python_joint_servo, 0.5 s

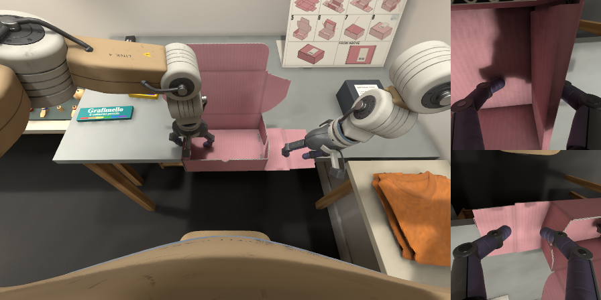R joints 89 44 -100 127 -65 -17 79, 347 -193 86, 20 25 -95, -2 97 25, 40, tips 0 -29 146, 0 28 146. L joints 87 1 -110 78 -72 -11 79, 422 100 20, 17 8 -98, -1 100 8, 60, tips 0 39 146, 0 -37 145. Torso joints 510. Base. Head 0 60. Camera 87 -1 563, 50 0 -87, 0 -100 0
right.servo_j([1.548, 0.774, -1.743, 2.210, -1.131, -0.303, 1.372])
right.gripper.move(0.040)
right.move_thumb(0.000, -0.029, 0.146)
right.move_index(0.000, 0.028, 0.146)
left.servo_j([1.516, 0.009, -1.918, 1.362, -1.254, -0.188, 1.371])
left.gripper.move(0.060)
left.move_thumb(0.000, 0.039, 0.146)
left.move_index(0.000, -0.037, 0.145)
torso.move(0.510)
base.move(0.000, 0.000, 0.000)
head.move(0.000, 1.046)

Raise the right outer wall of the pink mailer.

right.servo_j([1.041, 1.038, -1.779, 2.333, -0.436, -0.865, 0.717])
left.servo_j([1.505, -0.006, -1.957, 1.334, -1.226, -0.180, 1.363])
left.gripper.move(0.062)
left.move_index(0.000, -0.039, 0.148)
head.move(0.000, 1.044)
